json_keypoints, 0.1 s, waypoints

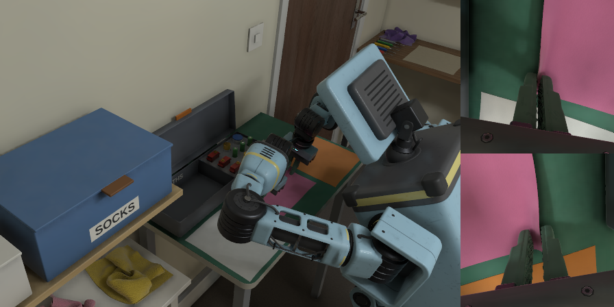R 497 -92 21, 19 -1 -98, 98 -3 19, 11. L 504 99 21, 19 0 -98, -98 5 -19, 4. Base. Camera 4 1065 966, 44 -68 -59, -82 -57 6
{"right": {"points": [474.3, -90.6, 138.5, 482.0, -91.2, 17.8, 512.6, -92.0, 23.8]}, "left": {"points": [481.1, 99.0, 138.7, 491.9, 99.2, 18.6, 515.6, 98.1, 23.2]}, "base": [0.0, 0.0, 0.000]}

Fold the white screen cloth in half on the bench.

{"right": {"points": [477.1, -90.8, 139.5, 481.7, -91.1, 18.1, 519.1, -92.1, 25.5]}, "left": {"points": [483.3, 98.6, 139.6, 486.8, 99.2, 18.1, 525.1, 97.3, 25.5]}, "base": [0.3, 0.4, 0.000]}
